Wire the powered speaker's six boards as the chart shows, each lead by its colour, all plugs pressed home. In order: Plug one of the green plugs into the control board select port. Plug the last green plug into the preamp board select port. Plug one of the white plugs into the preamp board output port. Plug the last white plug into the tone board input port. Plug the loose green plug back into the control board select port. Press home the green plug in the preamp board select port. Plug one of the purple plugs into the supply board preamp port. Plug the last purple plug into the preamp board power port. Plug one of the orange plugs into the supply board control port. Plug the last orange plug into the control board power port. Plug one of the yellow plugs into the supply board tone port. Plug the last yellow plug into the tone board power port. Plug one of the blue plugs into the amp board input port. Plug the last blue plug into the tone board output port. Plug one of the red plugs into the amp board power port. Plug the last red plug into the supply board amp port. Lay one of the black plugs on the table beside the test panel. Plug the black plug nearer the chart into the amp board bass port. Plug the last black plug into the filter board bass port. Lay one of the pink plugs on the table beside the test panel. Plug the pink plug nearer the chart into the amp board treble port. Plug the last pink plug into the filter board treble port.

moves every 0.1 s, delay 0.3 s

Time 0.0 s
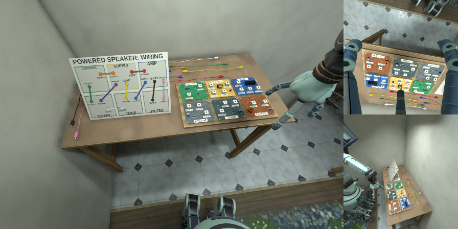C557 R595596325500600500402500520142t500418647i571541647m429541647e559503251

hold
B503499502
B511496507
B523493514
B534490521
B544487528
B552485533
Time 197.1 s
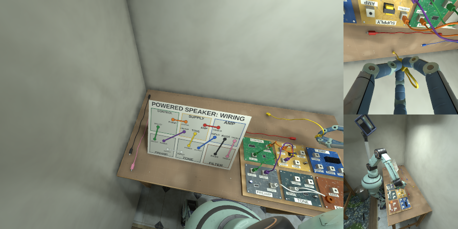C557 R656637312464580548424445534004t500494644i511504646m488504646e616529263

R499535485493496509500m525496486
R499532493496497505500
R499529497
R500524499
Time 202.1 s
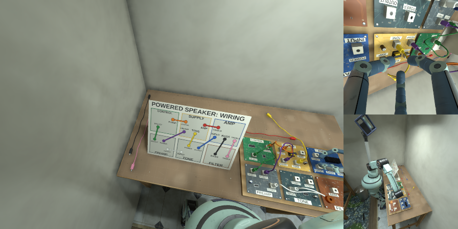C557 R664648296451582528431443545027t500480647i519511647m481511647e628542261

R497487518483532505500
R496489519484533506500
R495491521486534507500
R495493522487535507500
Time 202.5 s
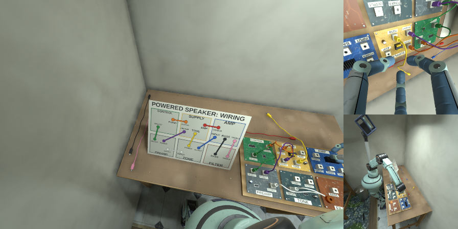C557 R665638301459588523454458578027t500479646i519511647m481511647e621535264

R495495523488535507500
R496497523489535508500
R495499524490535509500
R495500525490535509500
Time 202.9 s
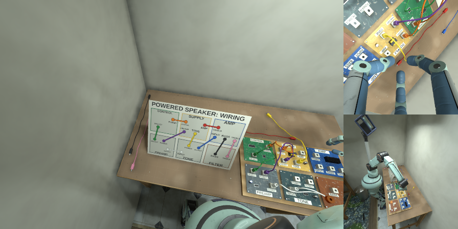C557 R663634310462589524504475597027t500479646i519511647m481511647e618533268

R495500525490535509500
R495500524491535510500
R495500524491535511500
R494500524491535511500
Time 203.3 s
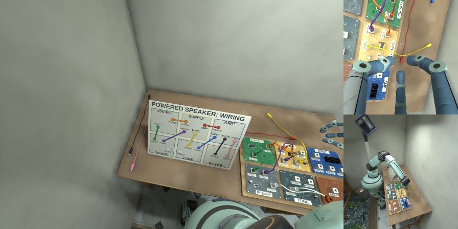C557 R661634321465589529556495583027t500479646i519511647m481511647e616533271

R494500524492534511500
R494500524492535512500
R495501524493535512500
R495502524493534513500
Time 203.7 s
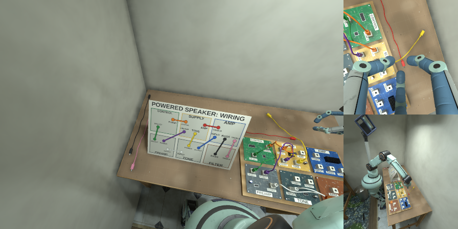C557 R659634332467588535589516543027t500479646i519511647m481511647e614534275

R495508524494534514500
R496515524495534514500
R496524523496533516500
R495532523497532516500
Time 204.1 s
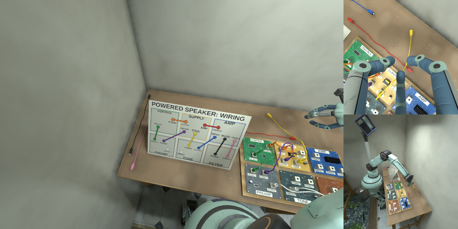C557 R656635343470586541593536491027t500479646i519511647m481511647e613535279

R495540522498532517500
R495544521499529516500
R495544519500524514500
R495542517501518511500
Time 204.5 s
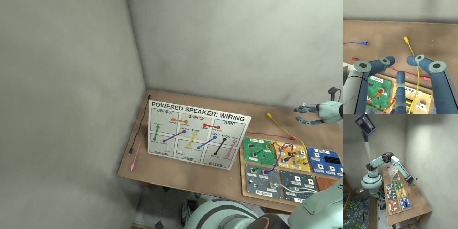C557 R654646354473582550566554447027t500479646i519511647m481511647e615543284

R496536513501511507500
R497529510501506503500
R497520507501503501500
R498511503
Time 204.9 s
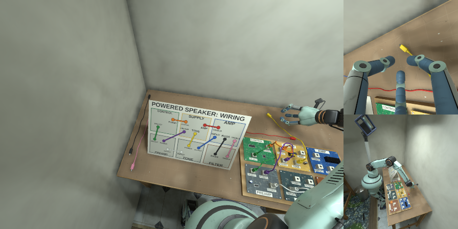C557 R652665362474577558533563430027t500479646i519511647m481511647e619556290

R499505501
hold
hold
hold
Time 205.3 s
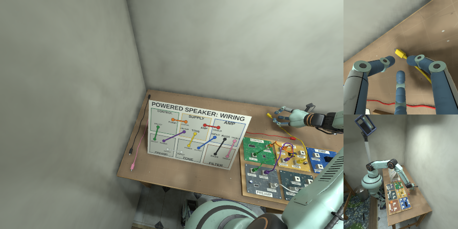C557 R651672365475576559530564430027t500479646i519511647m481511647e620561292

R498505510500497500500
R495510519499493500500
R494513518499494500500
R495513512500497500500
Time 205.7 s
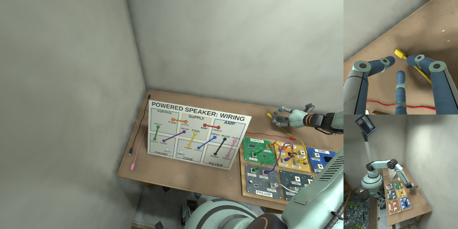C557 R651673367474576559531565430027t500479646i519511647m481511647e620562293

R497511506
R498508503
hold
Rm500501500
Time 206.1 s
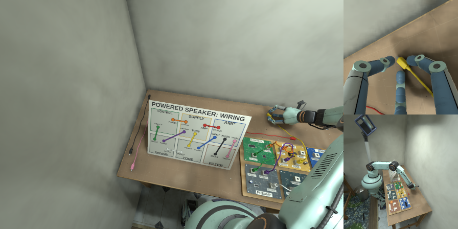C557 R649678372470577557535564432027t500479646i519511647m481511647e620570296

R500502500
R500502500500499500500i500502500m500502500
hold
Ri501503501m500503501
Rt500505500i497500501m504500501
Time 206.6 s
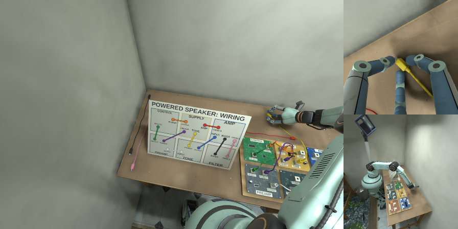C557 R649679372470577557535564432025t500479646i518509646m482509646e620570297

R500502501
Rt500505500i496499500m504499500
R500502501t500505500i496499500m505499500
R500502501t500505500i496499500m504499500
R500502500t500505500i496499500m504499500
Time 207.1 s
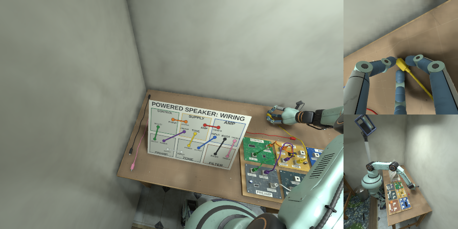C557 R649679372470577557536564432018t500483646i516508646m485507646e620571297

Rt500505500i501502500m500502500
Rt500501500i499501500m502501500
Rt500503498i494499498m506499498
Rt500505496i490496495m510496495
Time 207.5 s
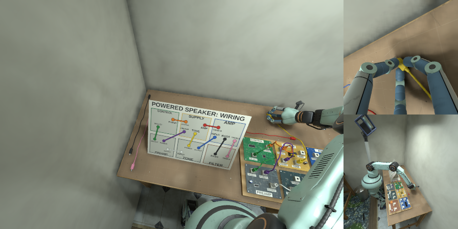C557 R649679373470577557536564432010t500489647i513506646m487505647e620571297

Ri490497496
hold
Rt500504498m509497496
hold
Rt500503499
Rt500505498i489496494m511496494
R500498499t500509495i483493490m517493490
R500493498t500511494i481492488m520492488
R501482495501501501500
R501472491502501503500t500507497i480492488
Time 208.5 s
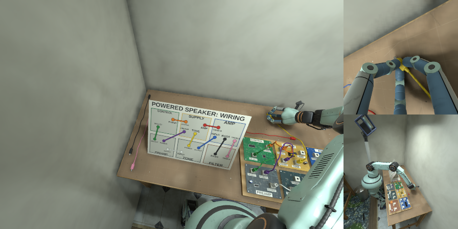C557 R649679372470577557536564432006t500492644i512505646m488504646e620571297

R501462487503501505500t500506497m520493488
R502454485503501506500i480493488
R501448483502501507500m521493487
R501447480501501507500i479493488
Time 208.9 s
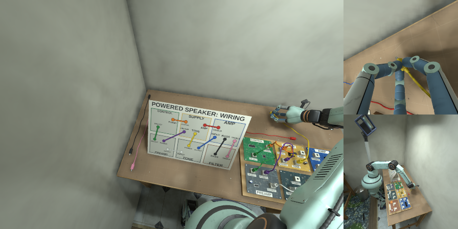C557 R649668369468574559532567433004t500495643i512504645m489504646e619562293

R500448478500501507500
R500448476497501506500
R499454471492502504500
R499460466488502502500t500505498i479494488m522494487
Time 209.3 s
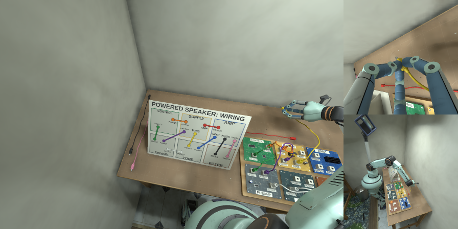C557 R649645360463569562524572434004t500495643i512505645m489504646e617546284

R498467461482502500500
R496475456478502499500i478494487
R495480451475503498500t500504498i478495488m522495487
R495484447472504497500i479495488
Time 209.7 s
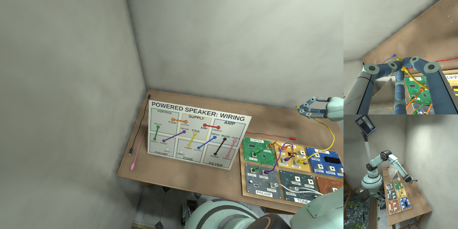C557 R649627346463578551519560422004t500495644i512505645m489504646e610531276

R495487447472504496500
R495487449471504495500
R495488452469504493500t500503498
R496489455468503490500
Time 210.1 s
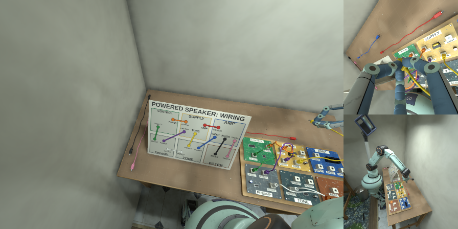C557 R647620322469593520515526405004t500495644i512505646m489505646e601520270

R496490458466502487500i478495487m522495487
R496493461465501486500t500502499
R497501467468500486500
R497511473471499487500i478496487
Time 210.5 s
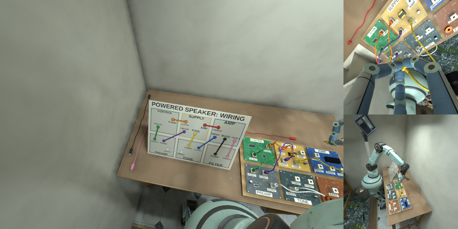C557 R645615301482596477510479403004t500495643i512505646m489505646e593516270

R498523481478499490500
R499535487485499493500m523496487
R500544493t500501500
R500549496497500499500i477496487
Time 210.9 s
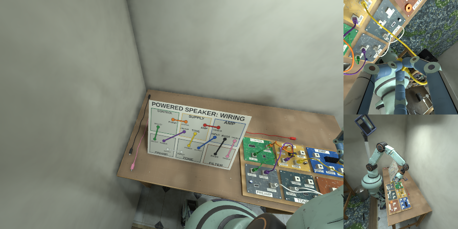C557 R644619287498581441502441419004t500495643i512505645m489505646e592519277

R500549499499500499500
R501547501
R500544500m523496486
R499541500
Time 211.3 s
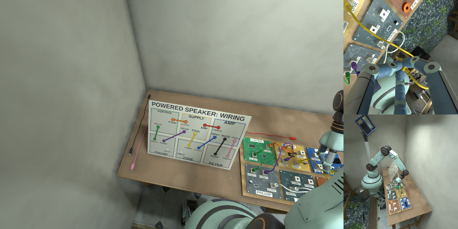C557 R644639285501576435501435424004t500495644i512505645m489505646e599529285

R499534500t500501500
R499528500t500509495i482491489m519491489
R500519501
R500511501i481491489
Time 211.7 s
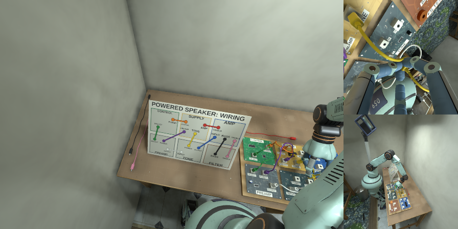C557 R644657285501576435501435424004t500495644i512505645m489505646e605539291

R500505500
hold
R500500500
hold
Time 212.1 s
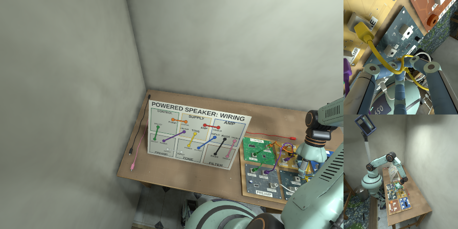C557 R644663285501576435501435424003t500496644i512504646m489504646e607543293

hold
R500503501501500500500
R499506502502501500500
R499507501502501500500
R500507501
R500506500
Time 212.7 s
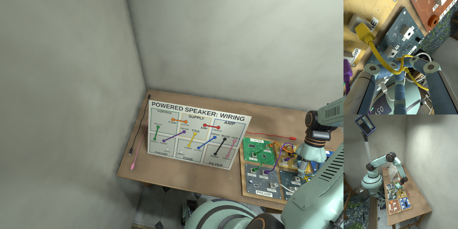C557 R644664286501577436501436423003t500496644i512504646m489504646e607544293

R500505500
R500505500
R500505500
hold
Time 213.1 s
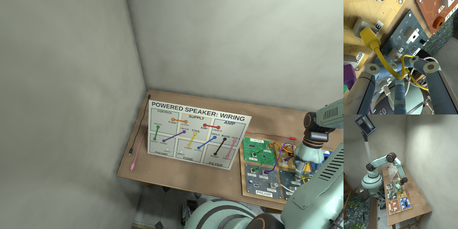C557 R643667286501578437500437422003t500496643i512504646m489504646e608545294

hold
hold
R500503499t500512492i475488483m526488482
Rt500513491i473487481m527487480
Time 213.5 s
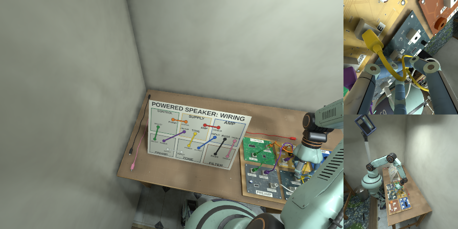C557 R644668286501578437500437422002t500497643i512504646m489504646e608546294

R500505499
R500506499
R500507499
R500506499
R500506499
R500506500
